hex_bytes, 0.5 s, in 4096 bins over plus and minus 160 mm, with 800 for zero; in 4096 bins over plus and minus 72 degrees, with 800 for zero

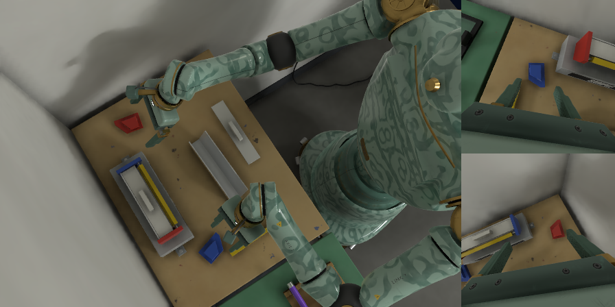R -226 1180 353, -54 81 -21, -36 0 93, 110. L -24 1264 79, -43 85 -32, -60 0 80, 66. Base. Camera 2206, -1 97 22, 100 1 0

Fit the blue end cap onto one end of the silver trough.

8008008008008008000008657EAB41895837717664800800800
